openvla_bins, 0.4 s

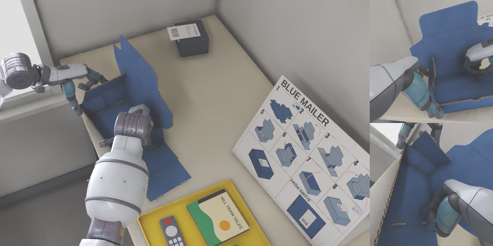R -118 38 1396, 24 51 82, -13 -83 55, 0, tips 23 40 132, 29 58 133, 9 56 78. L -301 -85 1428, 41 63 66, -68 69 -24, 75, tips 21 6 153, 20 -123 154, 8 -54 93. Base. Camera 1141, 0 -63 -77

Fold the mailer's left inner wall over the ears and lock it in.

128 129 129 128 128 128 0 128 128 128 128 128 128 128 128 128 130 126 127 134 136 128 157 128 128 128 130 129 129 128 128 128 128 128 128
